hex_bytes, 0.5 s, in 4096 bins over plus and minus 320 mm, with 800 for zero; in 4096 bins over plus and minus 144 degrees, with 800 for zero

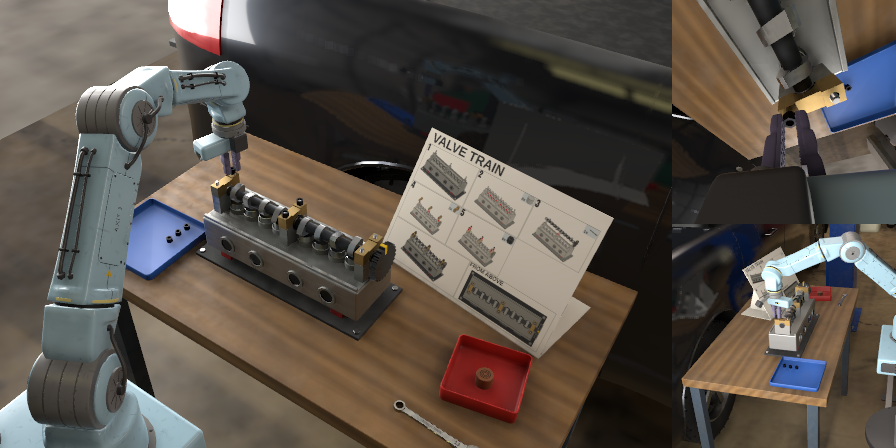R -221 837 1197, 1 100 0, -78 1 -63, 12. Base. Camera 1030, 0 64 77, 100 0 0

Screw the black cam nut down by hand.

82280F8017FE7FBB09FFB800800800
